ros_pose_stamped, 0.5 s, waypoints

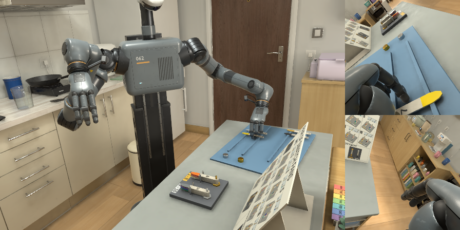R 480 -301 325, 0 1 -100, 100 0 0, 96, tips 17 -13 122, 29 106 123, 6 107 125, -18 107 121. L 282 437 25, 1 0 -100, -72 69 0, 14, tips 17 -25 124, 25 -67 125, 6 -44 75, -13 -40 67. Base. Camera 1334 -259 596, -91 24 -34, 28 96 -7
right_pose: {position: {x: 0.4796, y: -0.3015, z: 0.3246}, orientation: {x: -0.707, y: -0.707, z: -0.001, w: 0.003}}
right_gripper: {position: 0.0960}
right_thumb: {thumb_x: 0.0169, thumb_y: -0.0127, thumb_z: 0.1219}
right_index: {index_x: 0.0291, index_y: 0.1060, index_z: 0.1235}
right_middle: {middle_x: 0.0056, middle_y: 0.1070, middle_z: 0.1246}
right_ring: {ring_x: -0.0180, ring_y: 0.1068, ring_z: 0.1211}
left_pose: {position: {x: 0.2818, y: 0.4368, z: 0.0247}, orientation: {x: -0.393, y: 0.920, z: -0.001, w: 0.003}}
left_gripper: {position: 0.0137}
left_thumb: {thumb_x: 0.0169, thumb_y: -0.0255, thumb_z: 0.1238}
left_index: {index_x: 0.0253, index_y: -0.0671, index_z: 0.1251}
left_middle: {middle_x: 0.0056, middle_y: -0.0442, middle_z: 0.0751}
left_ring: {ring_x: -0.0131, ring_y: -0.0404, ring_z: 0.0665}
base: {forward: 0.0000, left: 0.0000, turn_left: 0.000}

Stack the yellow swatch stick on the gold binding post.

right_pose: {position: {x: 0.4799, y: -0.3009, z: 0.3247}, orientation: {x: -0.707, y: -0.707, z: 0.000, w: 0.000}}
right_thumb: {thumb_x: 0.0168, thumb_y: -0.0127, thumb_z: 0.1219}
left_pose: {position: {x: 0.2813, y: 0.4367, z: 0.0236}, orientation: {x: -0.400, y: 0.917, z: -0.001, w: 0.002}}
left_gripper: {position: 0.0000}
left_thumb: {thumb_x: 0.0167, thumb_y: -0.0341, thumb_z: 0.1241}
left_index: {index_x: 0.0240, index_y: -0.0579, index_z: 0.1251}
left_middle: {middle_x: 0.0056, middle_y: -0.0433, middle_z: 0.0738}
left_ring: {ring_x: -0.0132, ring_y: -0.0405, ring_z: 0.0662}
base: {forward: 0.0000, left: 0.0002, turn_left: -0.001}
